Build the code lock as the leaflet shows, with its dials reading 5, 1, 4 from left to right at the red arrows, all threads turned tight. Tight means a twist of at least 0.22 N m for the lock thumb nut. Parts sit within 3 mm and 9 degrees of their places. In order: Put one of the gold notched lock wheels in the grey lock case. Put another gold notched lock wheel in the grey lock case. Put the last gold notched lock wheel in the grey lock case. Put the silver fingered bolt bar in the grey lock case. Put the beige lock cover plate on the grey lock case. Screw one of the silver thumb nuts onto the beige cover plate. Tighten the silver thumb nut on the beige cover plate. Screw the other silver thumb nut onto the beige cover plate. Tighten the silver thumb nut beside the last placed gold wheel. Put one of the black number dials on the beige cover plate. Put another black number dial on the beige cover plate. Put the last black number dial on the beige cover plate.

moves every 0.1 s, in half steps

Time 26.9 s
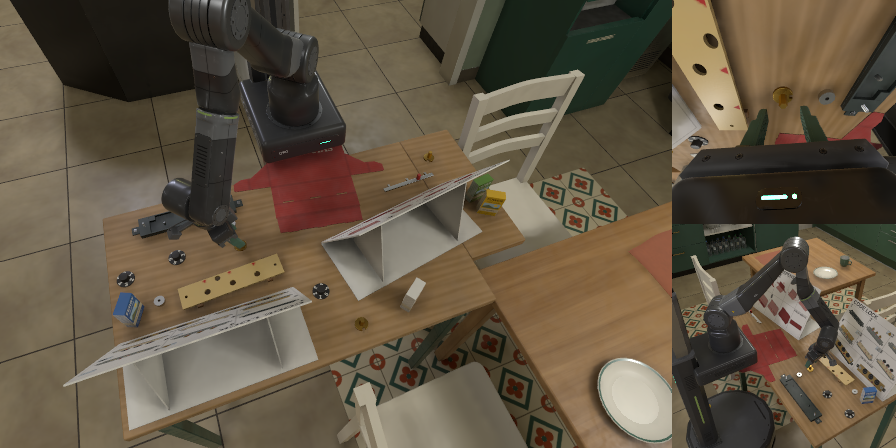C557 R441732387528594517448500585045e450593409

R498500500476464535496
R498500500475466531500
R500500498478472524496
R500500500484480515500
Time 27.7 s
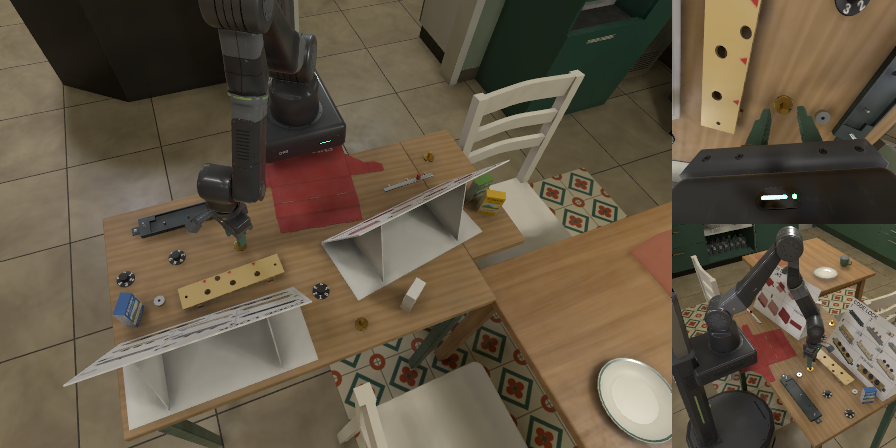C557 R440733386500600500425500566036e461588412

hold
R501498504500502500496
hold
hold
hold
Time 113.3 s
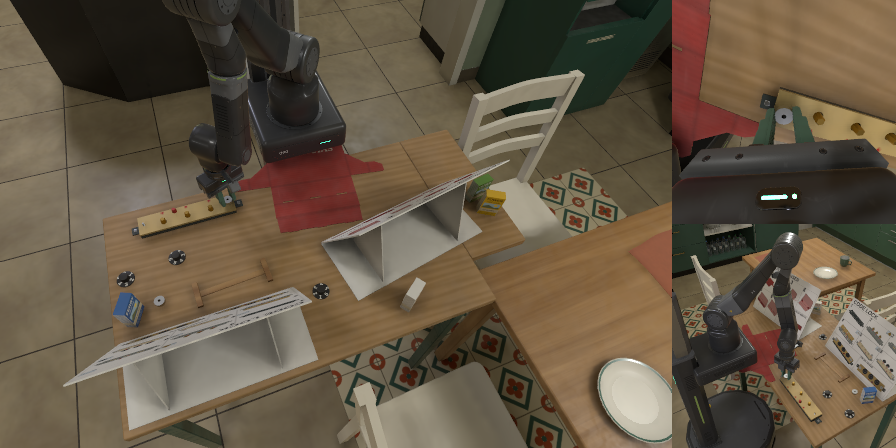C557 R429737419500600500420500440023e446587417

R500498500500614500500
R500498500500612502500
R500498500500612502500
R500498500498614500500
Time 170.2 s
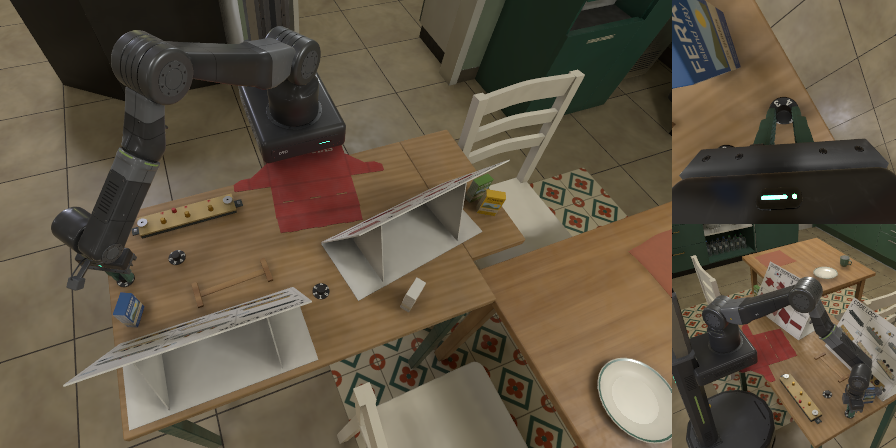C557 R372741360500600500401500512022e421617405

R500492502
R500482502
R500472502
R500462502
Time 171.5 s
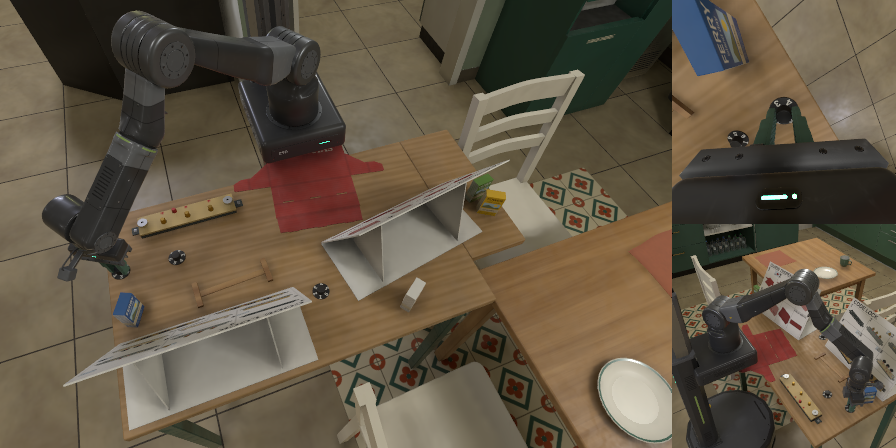C557 R373732361500600501401500514022e423610408

R541484548500526500500
R552480562500536500500
R562480574500542500500
R567480579500544500500
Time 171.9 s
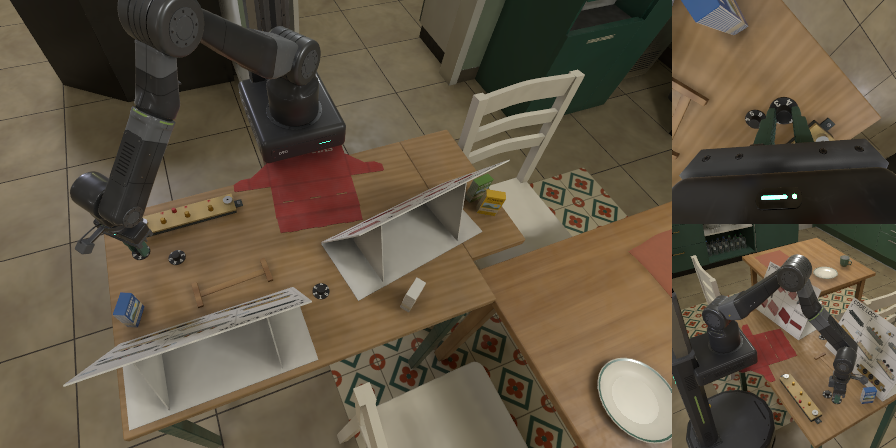C557 R383728373500600500407500538022e428599414

R569484581500546500500
R569488581500548500500
R572494583500548500500
R572500583500546500500
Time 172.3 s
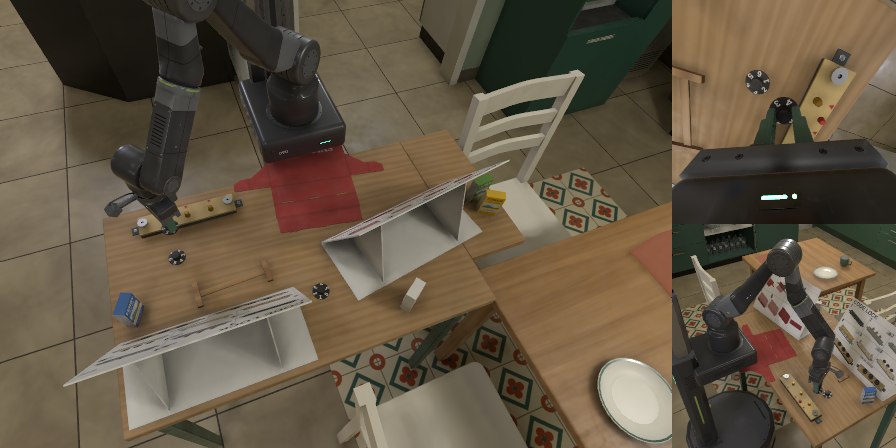C557 R400726392499600500429500571022e436588421

R570504583502546498500
R567506579502546498500
R564508574500544500500
R556512565500538500500
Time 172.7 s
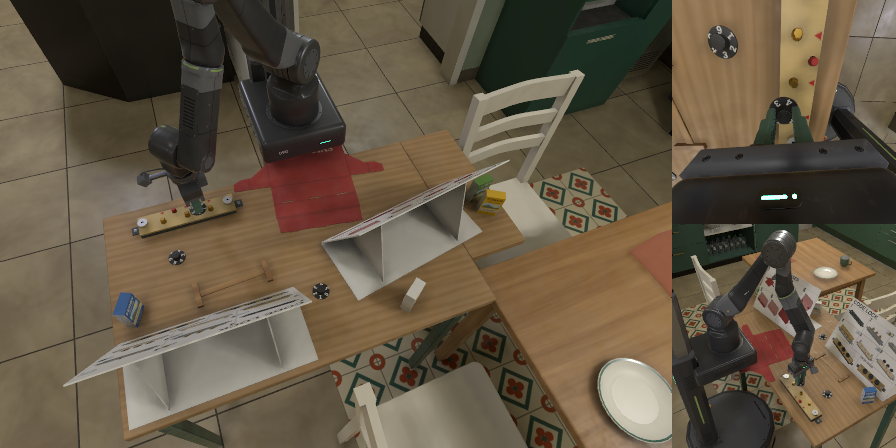C557 R414728408500600500456500590022e441583425

R538518544500524500500
R520522523500512500500
R508514509
R503504504
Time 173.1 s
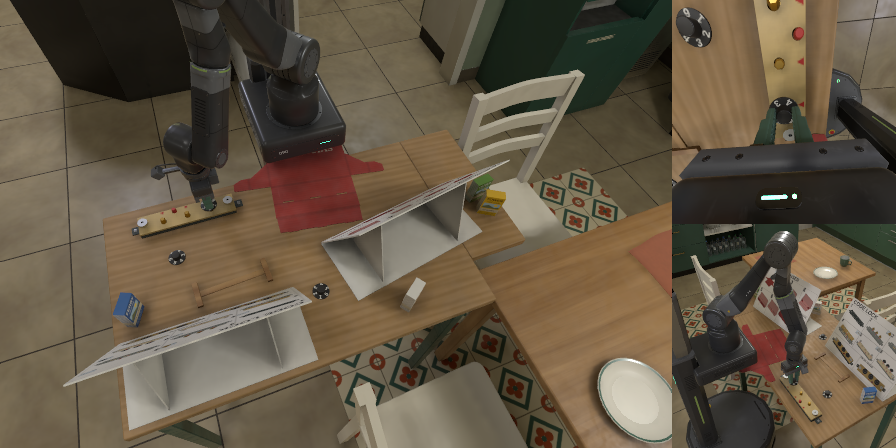C557 R418731412500600500464500593022e442584423

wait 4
R500500500
hold
hold
hold
R504502501
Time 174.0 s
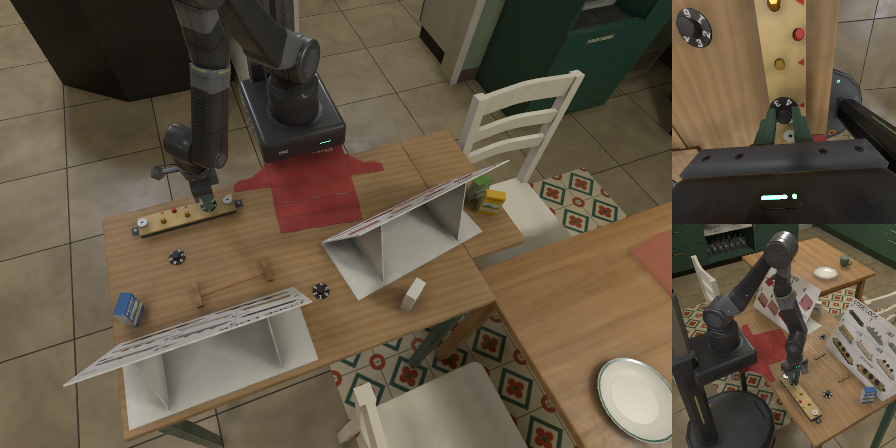C557 R418732412500600500464500593022e442584423

R504504501500502500500
R504508501
R502512502
R502514502
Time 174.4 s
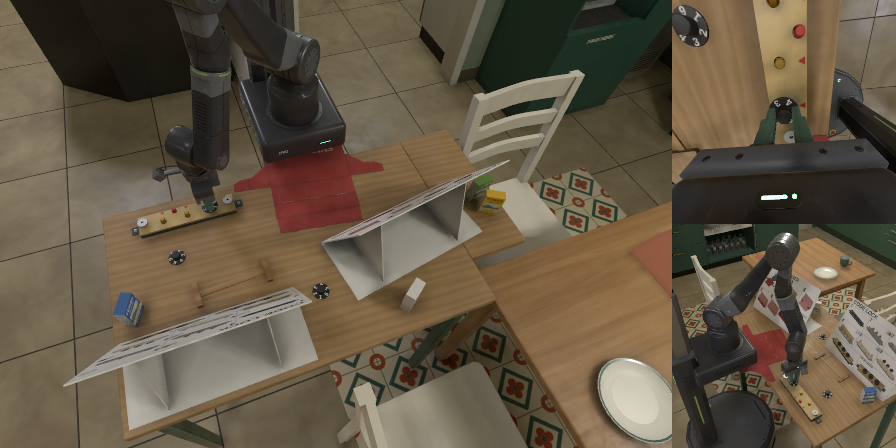C557 R418733412500600500465500594022e441585421

R500512502
R500512502
R502512502
R502508502
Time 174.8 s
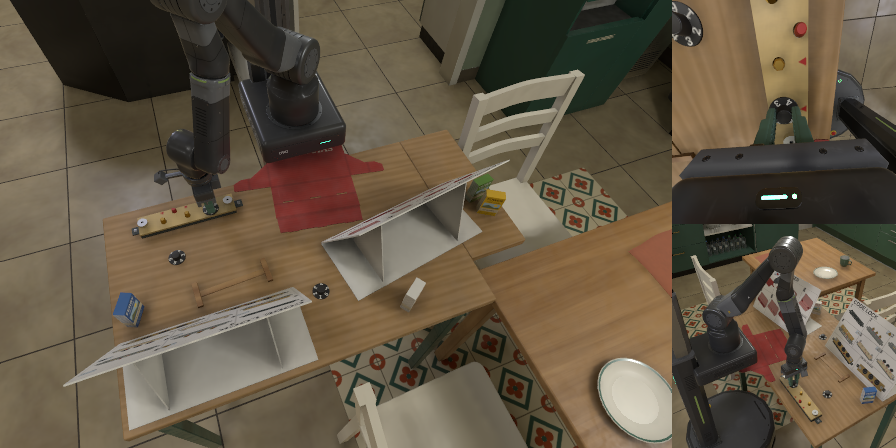C557 R418736412500600500465500594022e440588419

hold
hold
R500502502500500500513
hold
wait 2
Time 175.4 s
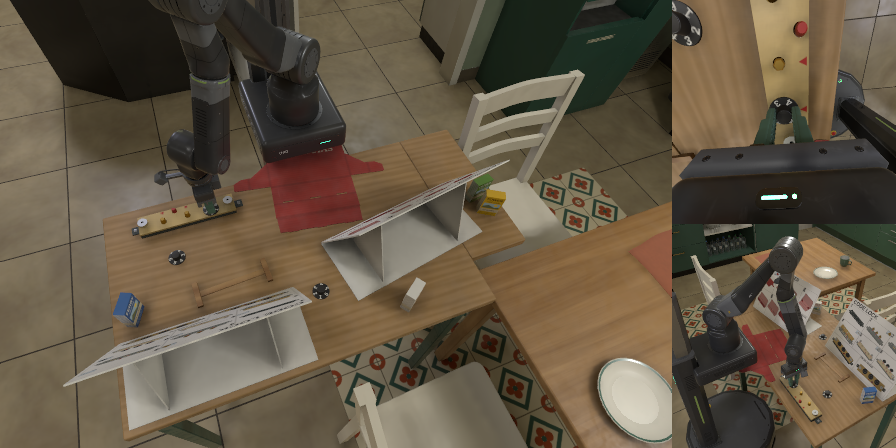C557 R418737412500600500464500593030e440588419

hold
hold
R502498502
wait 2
R500482500
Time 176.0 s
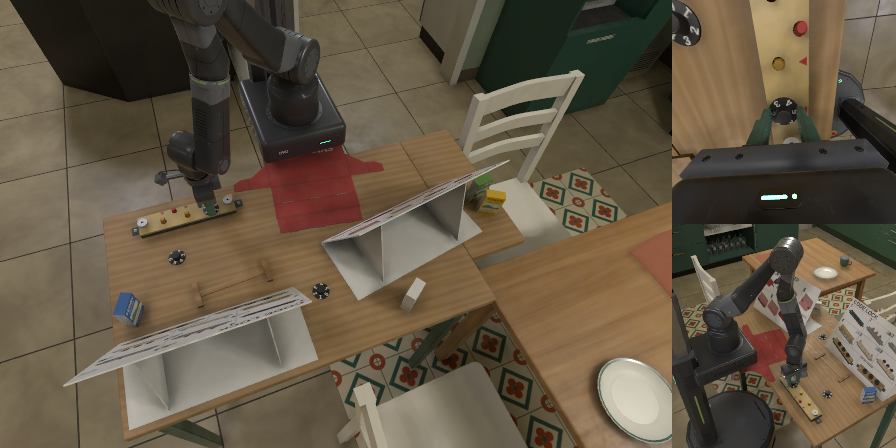C557 R418737412500600500465500594035e440588418

R499464496500494500500
R489458473500474500500
R476464445500452500504
R467480427500436500500
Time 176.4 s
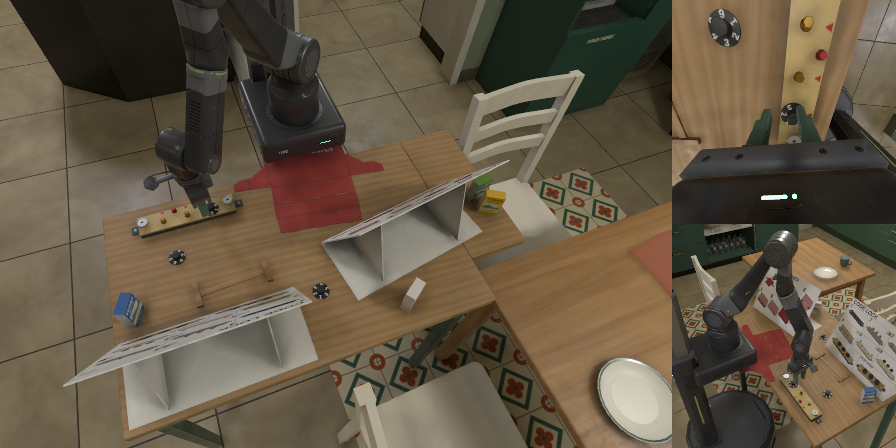C557 R416729407500600500448500585035e442584423

R463496417500428500500
R463508415500424500500
R463512415500424500500
R464512421500428500500
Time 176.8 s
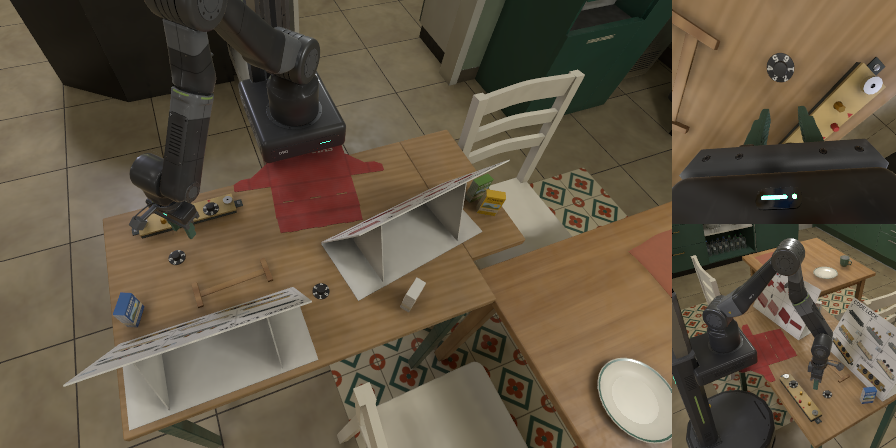C557 R407730388500600501411500546039e440590417

R467512431498438500500
R477510449498454500500
R486506468500470500500
R495502485500484500500
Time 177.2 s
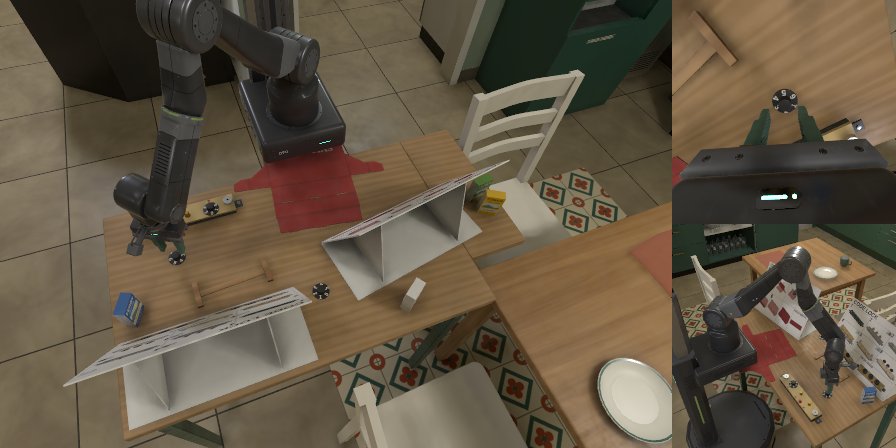C557 R401733376500600501400500510039e437596412

hold
hold
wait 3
R501498504
hold
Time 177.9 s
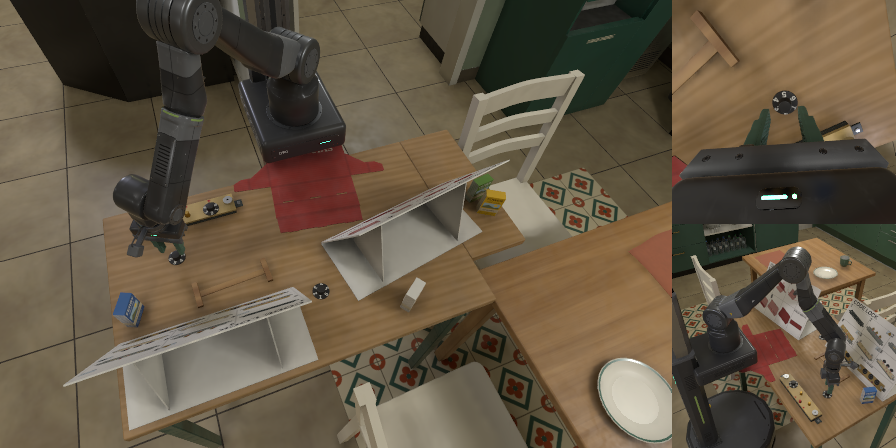C557 R401733376500600501400500509039e437596411

hold
hold
R500510502
R500520502
R500528502
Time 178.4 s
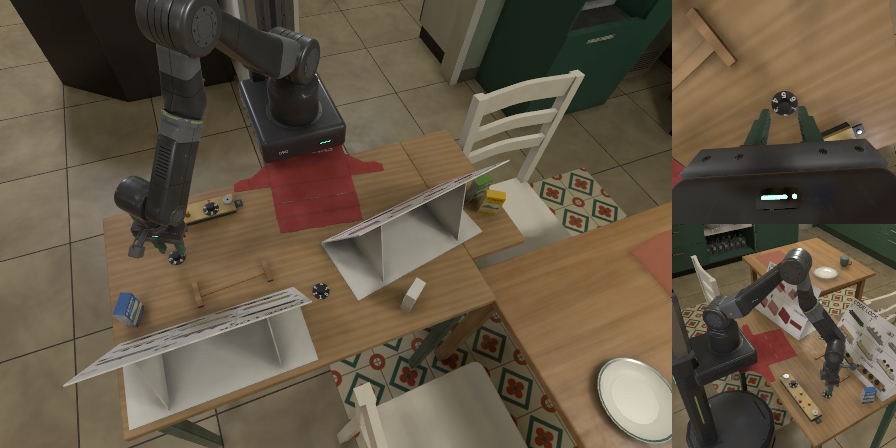C557 R401734376500600501400500509039e436598410

R500530502
R500528502
R500520502
R500508502
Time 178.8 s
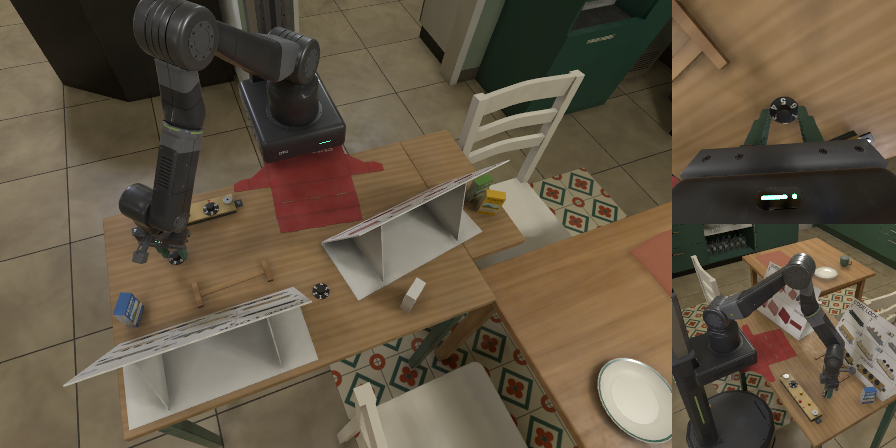C557 R401741376500600501400500509039e435602408

hold
hold
R500498502498500500462
hold
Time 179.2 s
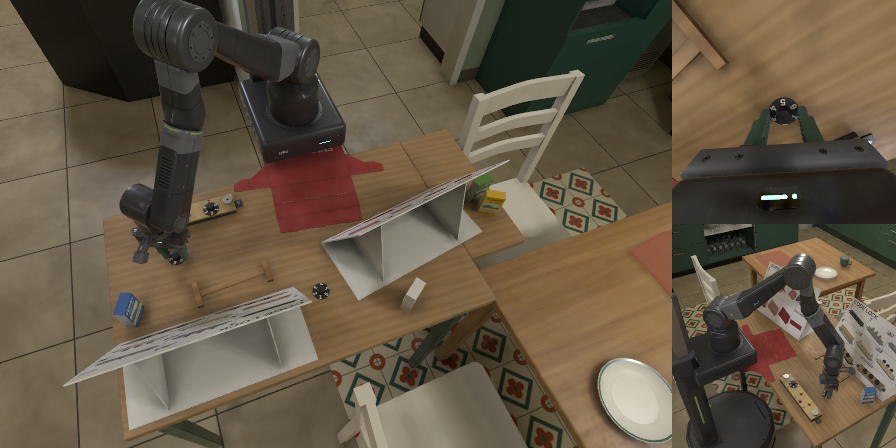C557 R401741376500600500400500509039e435602407

hold
hold
hold
hold
R500494502
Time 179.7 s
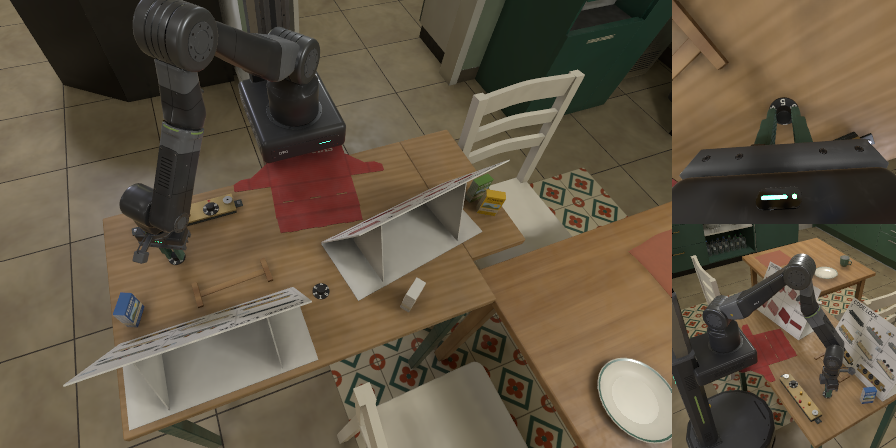C557 R401741376500600500400500509020e435602408

R500484502
R503472504
R503462504
R500460502
